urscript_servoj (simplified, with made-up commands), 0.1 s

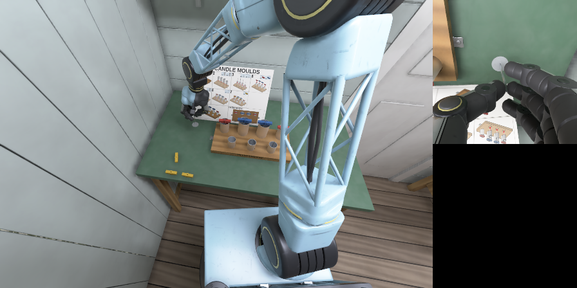R joints -8 21 20 114 -8 33 -48, 634 277 136, 19 14 -97, 15 97 17, 0, tips 0 -11 175, 30 8 177, 0 12 178, -30 7 177. Torso joints 451. Base. Camera 13 200 746, 58 -3 -82, -5 -100 0
servoj([-0.1376, 0.3744, 0.3480, 1.9900, -0.1476, 0.5686, -0.8367])
rq_move(255)
set_thumb([0.000, -0.011, 0.175])
set_index([0.030, 0.008, 0.177])
set_middle([0.000, 0.012, 0.178])
set_ring([-0.030, 0.007, 0.177])
set_torso([0.451])
set_base([0.000, 0.000, 0.0000])

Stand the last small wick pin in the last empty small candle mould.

servoj([-0.0318, 0.2835, 0.3828, 2.1035, -0.0899, 0.5576, -0.9488])
set_thumb([0.000, -0.008, 0.173])
set_middle([0.000, 0.007, 0.177])
set_ring([-0.030, 0.008, 0.177])
set_base([0.000, 0.000, -0.0001])
